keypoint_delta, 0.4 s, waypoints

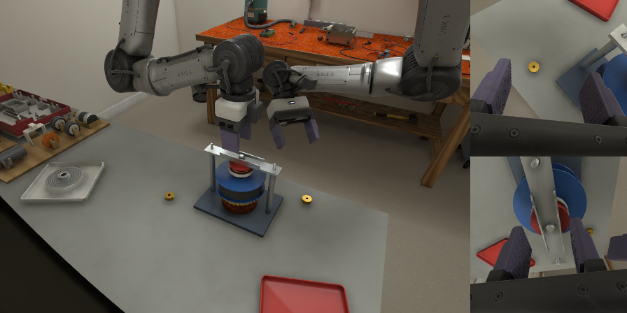R 11 333 499, 0 100 0, 46 0 89, 46. L 160 374 562, 23 57 -79, -96 1 -28, 78. Base. Camera 531, 1 61 79, 100 -2 0

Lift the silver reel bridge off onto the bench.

R500500500 L501500516488477489491478477 B500500500
